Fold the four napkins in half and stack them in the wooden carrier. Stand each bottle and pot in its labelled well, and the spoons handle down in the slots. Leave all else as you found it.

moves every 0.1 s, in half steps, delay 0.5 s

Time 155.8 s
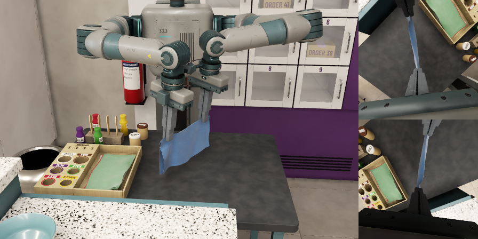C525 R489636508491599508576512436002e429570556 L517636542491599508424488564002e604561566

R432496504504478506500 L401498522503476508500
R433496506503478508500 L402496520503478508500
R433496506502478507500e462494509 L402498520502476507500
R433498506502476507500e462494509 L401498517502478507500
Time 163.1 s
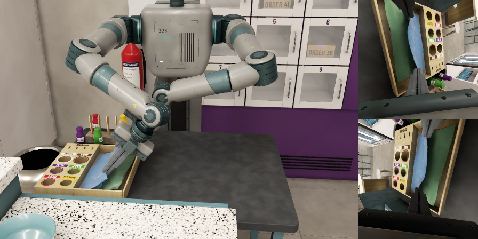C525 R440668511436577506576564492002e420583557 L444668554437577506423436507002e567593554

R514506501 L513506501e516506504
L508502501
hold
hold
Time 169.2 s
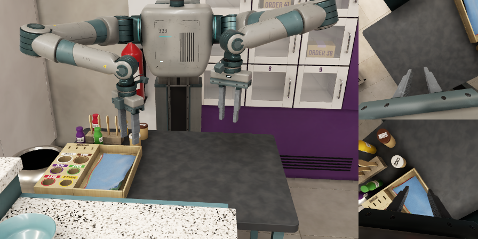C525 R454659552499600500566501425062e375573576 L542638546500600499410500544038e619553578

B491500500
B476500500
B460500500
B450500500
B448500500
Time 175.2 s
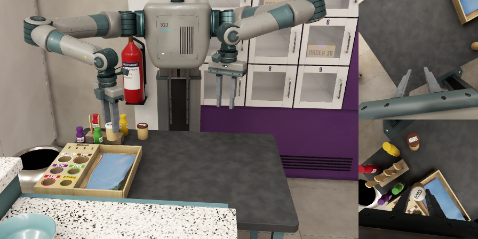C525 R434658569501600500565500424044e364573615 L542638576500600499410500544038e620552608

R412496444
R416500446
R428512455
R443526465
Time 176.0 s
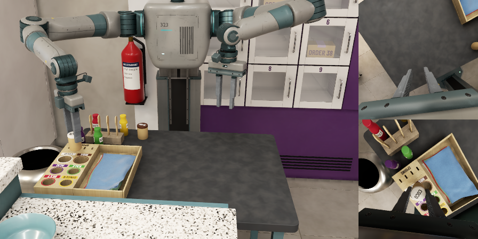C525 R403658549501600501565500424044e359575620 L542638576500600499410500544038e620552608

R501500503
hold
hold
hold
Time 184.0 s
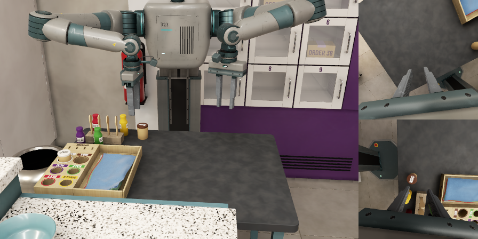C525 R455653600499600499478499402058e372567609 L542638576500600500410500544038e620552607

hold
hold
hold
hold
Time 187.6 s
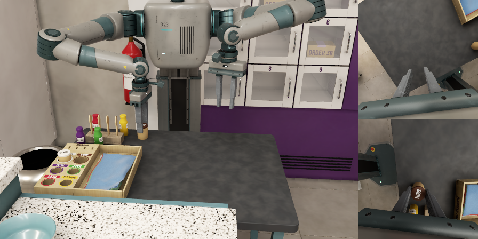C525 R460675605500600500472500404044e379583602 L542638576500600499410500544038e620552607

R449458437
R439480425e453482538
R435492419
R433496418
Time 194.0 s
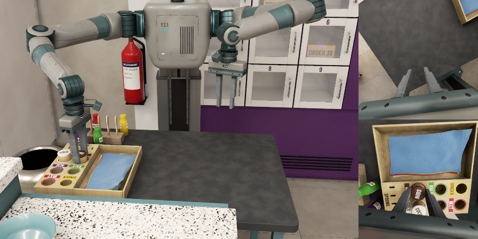C525 R411673543501600499472500404044e366582613 L542638576500600499410500544038e620552608

hold
R501498503501500503512
R501496503
R501486503
R501472503
R501448503
R501428503
R502408507500502500500
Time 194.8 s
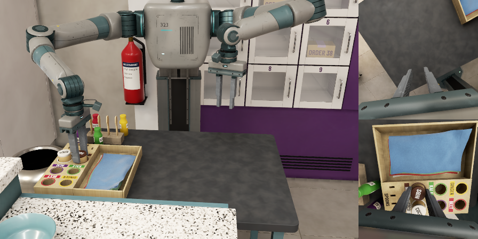C525 R410673543500600500472500404055e366582613 L542638576500600499410500544038e620552608

R506400513500506500500e495452509
R511410528500514500500
R516430541500522500500
R522458554502530501500
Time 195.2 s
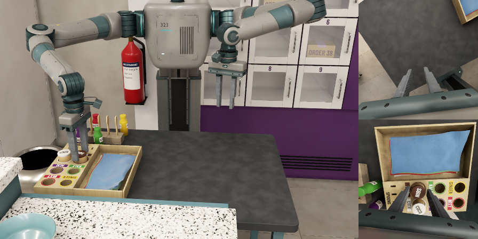C525 R411670543500600500472500404056e366580613 L542638576500600500410500544038e620552608

R524478559502534501500
R525492561502536501500
R525496563500534500500
R527496564500534500500e485492518
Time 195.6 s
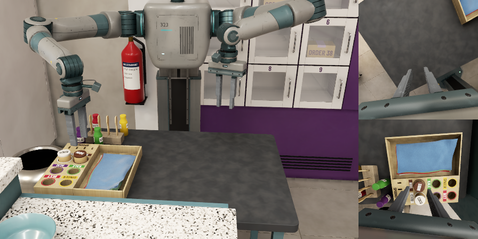C525 R411654545500600500469500405056e364573615 L542638576500600500410500544038e620552608

R527496564501534498500e488492515
R527498564501536498500
R527498562501536498497
R525498561500536500500
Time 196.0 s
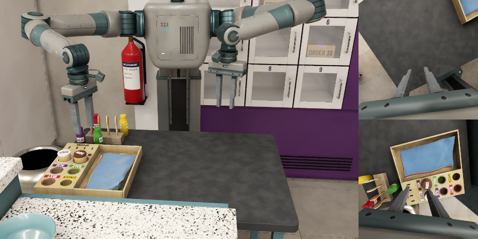C525 R415649553499600500452500412056e361570618 L542638576500600500410500544038e620552608

R525498561500534500500
R527498564502534501500
R527498564502536501500
R527498564503536499500
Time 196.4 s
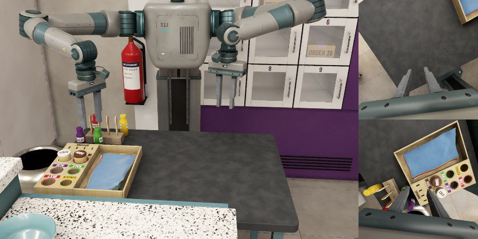C525 R419649564500600500435500424056e358569622 L542638576500600500410500544038e620552608

R525498563501536498500e498494506
R525498563501534498500
R525498563500534500500
R527496564500536500500
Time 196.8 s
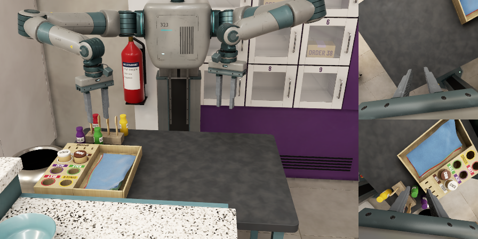C525 R424649574499600499421499439053e356568624 L542638576500600500410500544038e620552608

R527496562500536500500
R527496562500536500500
R527498564502534501500
R527498564502534501500
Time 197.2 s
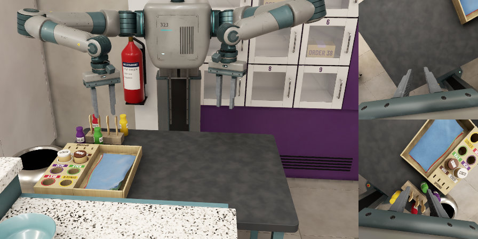C525 R428649584500600500410500456053e355567626 L542638576500600500410500544038e620552608

R525498563501534498500
R525502563501536498500e509492493
R525508561501534498500e513496488
R522528554500528500500
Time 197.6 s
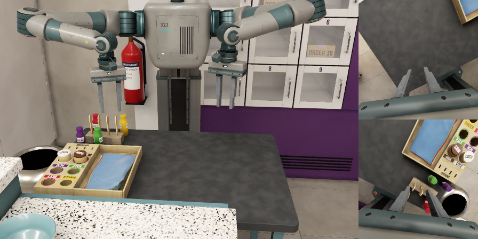C525 R432649594499600499403499476053e355567626 L542638576500600500410500544038e620552608

R518546541500518500500
R511552528
R504544517
R503526510
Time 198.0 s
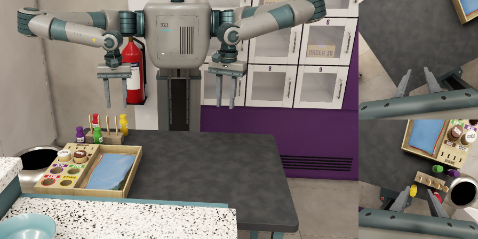C525 R436649604500600500400500496053e356567625 L542638576500600500410500544038e620552608

hold
R501502503
hold
R499500502500502500500
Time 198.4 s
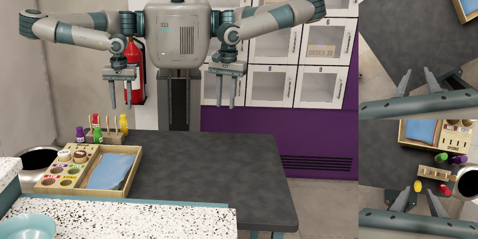C525 R440655612499600500400499509053e358569622 L542638576500600499410500544038e620553608

hold
hold
hold
R502508501500500500497
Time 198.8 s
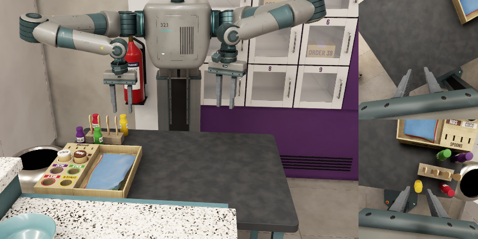C525 R440659613500600500400500509053e358572621 L542638576500600499410500544038e620553608

R502520501
R500538500
R499552502500498500497
R499562502
R501564503
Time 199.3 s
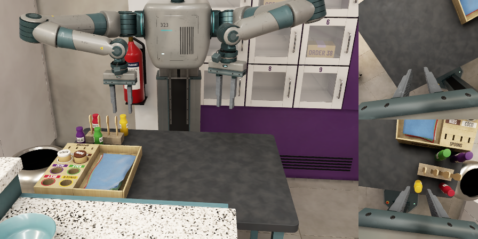C525 R440659613500600500400500510051e358572621 L542638576500600499410500544038e620553608

R501554503
R501540503
R501522503
hold
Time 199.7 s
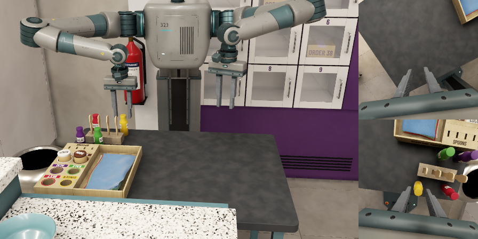C525 R440665612500600500400500509047e358576621 L542638576500600499410500544038e620553608

hold
R500498500500500500497
Re501494498
hold
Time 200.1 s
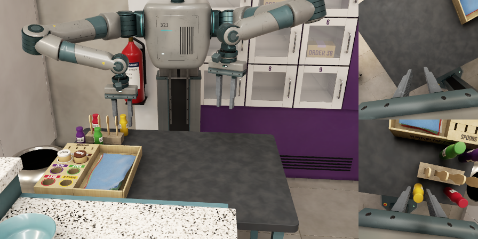C525 R440674613500600500400499509047e359582620 L542638576500600499410500544038e620553608

R501498503500500500497
hold
R501498503500500500497
hold
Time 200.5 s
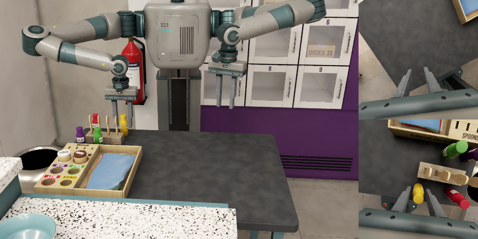C525 R440675613500600500400500509044e359583619 L542638576500600499410500544038e620553608

R499498502500500500497
hold
R499500502500500500497
hold
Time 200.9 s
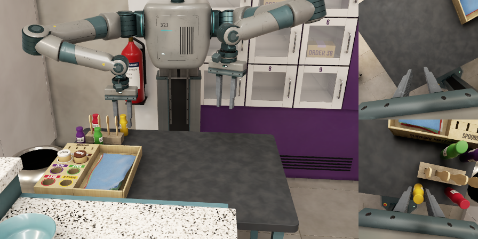C525 R440675613500600500400500509038e359583619 L542638576500600499410500544038e620553608

R501500503500500500497
hold
R501500503500500500497
hold
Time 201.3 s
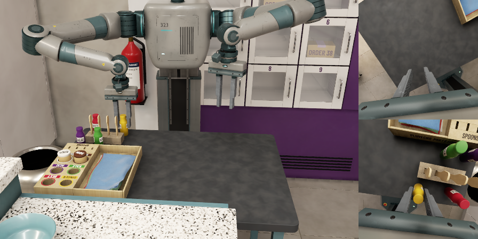C525 R440675613500600501400500509033e359583619 L542638576500600499410500544038e620553608

hold
R501488503498500499497
R501476503
R500454500
R501434503
R501412503e492440510
R501396503500502500500e493430512
R499386502e491424518
R500386500e495426519
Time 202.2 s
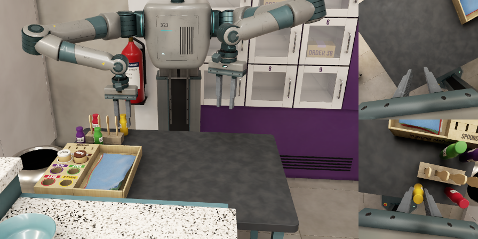C525 R440674613500600500400500509032e359582620 L542638576500600500410500544038e620553608

R495392485
R490404464
R482430435
R474460413
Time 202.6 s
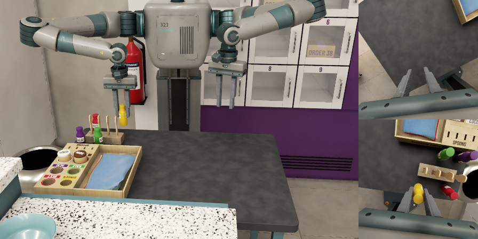C525 R440661613500600499400500509032e358573621 L542638576500600500410500544038e620552607

R468484400
R464496394
R465502392e510506487
R467504393
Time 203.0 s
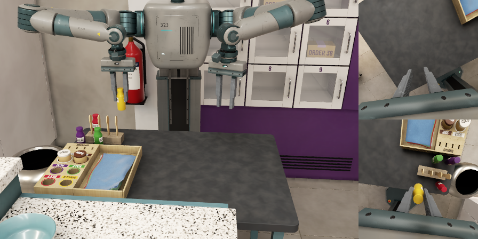C525 R439643610500600499400500510032e356562625 L542638576500600499410500544038e620553608

R467508391
R467512391
R467516391
R467518393e528514466
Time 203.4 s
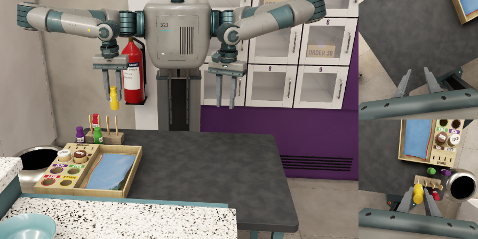C525 R434638594500600500400500510032e356562626 L542638576500600499410500544038e620553608

R467520393e534512462
R467520393e537512461
R467520393
R467520393
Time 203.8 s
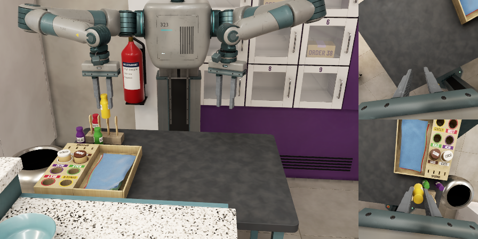C525 R428639576501600501400500510032e358563623 L542638576500600499410500544038e620552608

R469520393
R469522393
R469520393e563520447
R469522393
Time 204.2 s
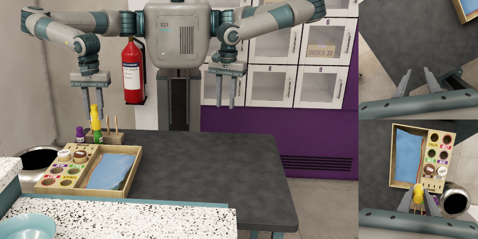C525 R423643558501600501400501510032e363565618 L542638576500600499410500544038e620552608

R469520393
R469522393
R470526400
R473532410
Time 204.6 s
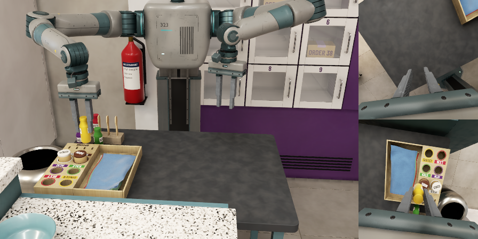C525 R417646540501600501400501510032e370569610 L542638576500600499410500544038e620552608

R480542430
R488556454
R494558476
R497552492
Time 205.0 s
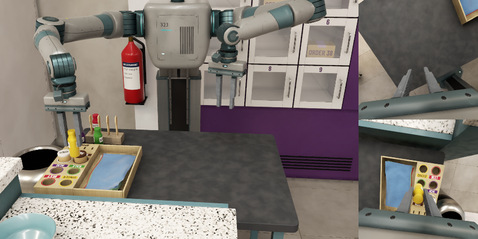C525 R411650521501600501400501510032e382573601 L542638576500600499410500544038e620552608

R498532499
hold
hold
hold
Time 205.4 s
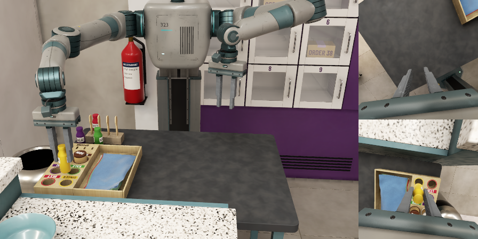C525 R407656508501600501400501510032e398580593 L542638576500600499410500544038e620552608

hold
hold
hold
R502498507
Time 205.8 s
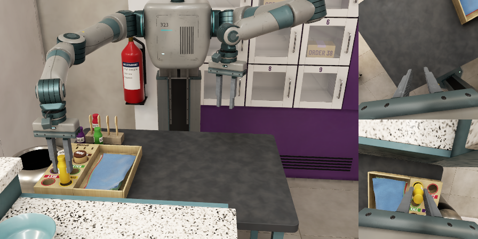C525 R407664507500600500400500510032e401585592 L542638576500600499410500544038e620552608

hold
hold
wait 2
R500498504
R500500504
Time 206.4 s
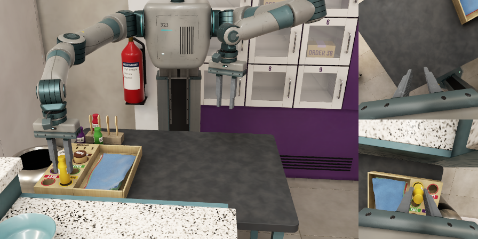C525 R407664507500600500400500510032e401585592 L542638576500600499410500544038e620552608

hold
R500502504
R500502504
R500504504
R500504504
R500504504
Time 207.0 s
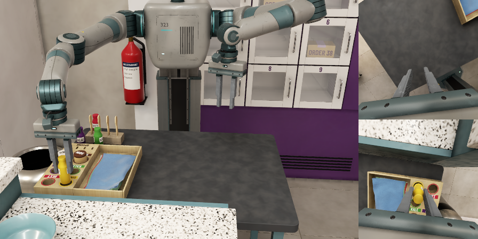C525 R407664507500600500400500510032e400585592 L542638576500600499410500544038e620552608

R502506505
R502508505
R502510505
R501512503
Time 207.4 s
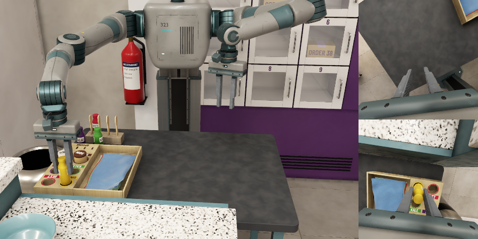C525 R407665507500600500400500510032e400586592 L542638576500600499410500544038e620552608

R500512504
R500512504
R500512504
R500512504
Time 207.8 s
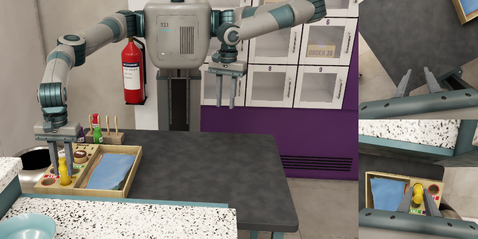C525 R407667507500600500400500510032e401587592 L542638576500600499410500544038e620552608

R500512504
R500510506
R500508506
R500504504
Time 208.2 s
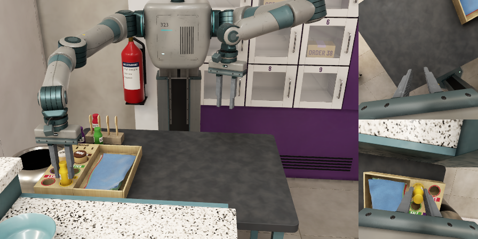C525 R407669507500600500400500510032e401588592 L542638576500600499410500544038e620552608

R500504504
R500502504
R500502504
R500502504
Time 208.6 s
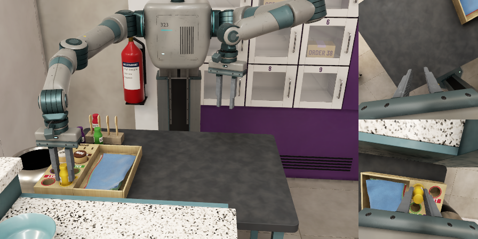C525 R407672507500600500400500510032e402590592 L542638576500600499410500544038e620552608

hold
R500502504
R500504504
R500498504
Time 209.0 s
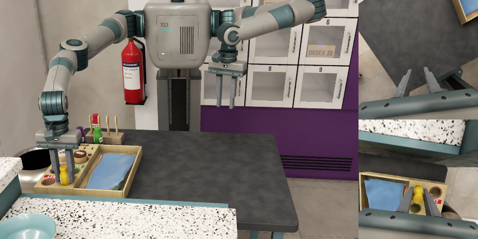C525 R407673507500600500400500510032e403591592 L542638576500600499410500544038e620552608

hold
hold
hold
hold
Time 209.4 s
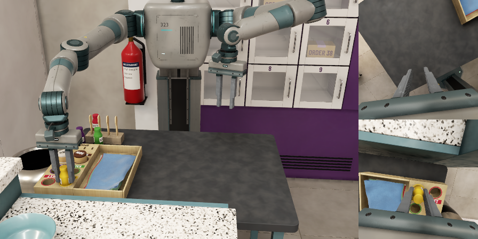C525 R407673507500600500400500510032e403591591 L542638576500600499410500544038e620552608

hold
R500498504500500500512
hold
hold
hold
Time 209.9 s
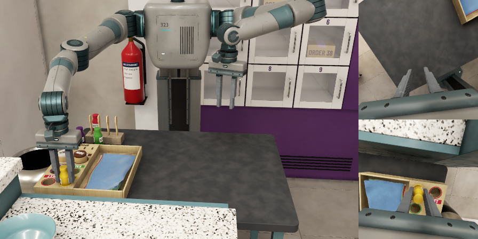C525 R407673507500600500400500510032e403591591 L542638576500600500410500544038e620552608

hold
R500484506
R500468506
R500442506
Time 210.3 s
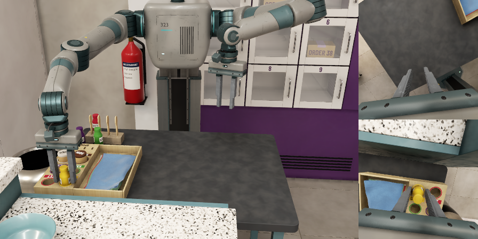C525 R407673506500600500400500510044e404591591 L542638576500600499410500544038e620552608

R500418506
R502400518
R503392531
R501414558e419444537
R500444582e403452550
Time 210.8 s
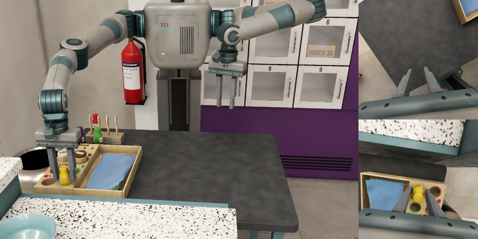C525 R407671507500600500400500510044e403590591 L542638576500600499410500544038e620552608

R501474603
R502490621
R505496631501500498503
R505498635
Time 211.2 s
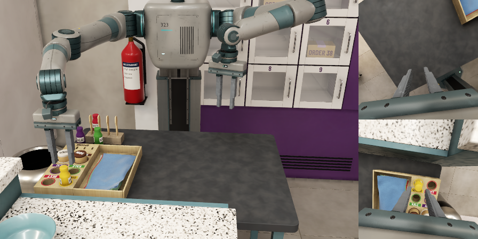C525 R407655509500600500400500510044e396582594 L542638576500600500410500544038e620552608

R505498637e416492572
R505498637
R505498635
R505500635
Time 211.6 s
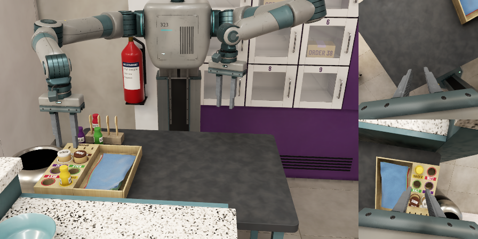C525 R407650526499600499400500510044e378574604 L542638576500600500410500544038e620552608

R505498635
R505498635e447498570
R505498635503500499503
R505498635
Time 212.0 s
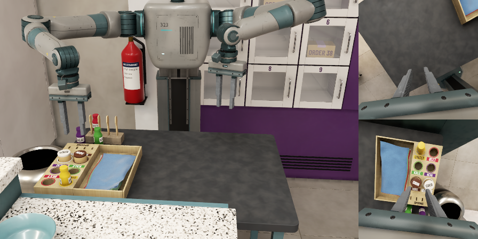C525 R408649548500600498400500510047e362573617 L542638576500600500410500544038e620552608

R505500635
R505498635
R505500635
R505500635e467506569
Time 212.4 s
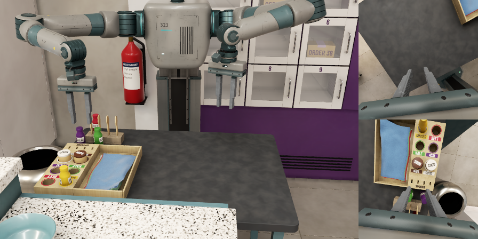C525 R409649570500600498400500510047e351573630 L542638576500600500410500544038e620552608

R505512624
R504534605
R505552575
R502554544
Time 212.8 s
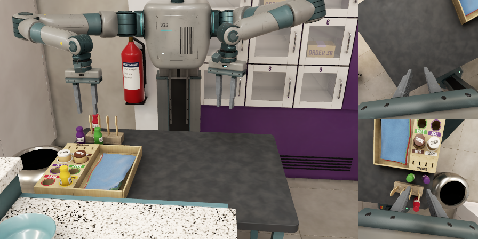C525 R410649592500600498400500510050e343574643 L542638576500600500410500544038e620553608

R502542522
hold
hold
R501500503
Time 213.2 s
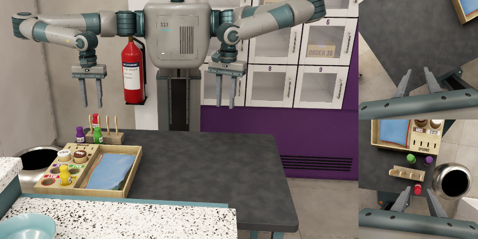C525 R410652611500600499400500510050e338576654 L542638576500600499410500544038e620552607

hold
hold
hold
hold
